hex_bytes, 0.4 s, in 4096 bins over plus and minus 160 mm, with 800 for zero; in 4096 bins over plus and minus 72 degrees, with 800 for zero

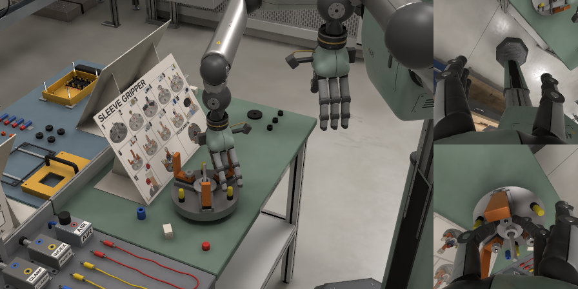R 0 1017 1285, 3 100 -3, 39 -4 -92, 19, tips 0 -19 145, 23 88 140, 0 18 146, -23 89 139. L 233 679 1089, 0 100 0, -14 0 99, 126, tips 0 76 145, 23 -74 147, 0 -74 147, -23 -74 147. Base. Camera 1119, 0 59 81, 100 1 0

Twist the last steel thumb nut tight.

7FE7FE80C8017FA926D9480077A82880081D7F08008A883C80082E7EA8018077FF800800800000800800800800800800800800800800800800800800800
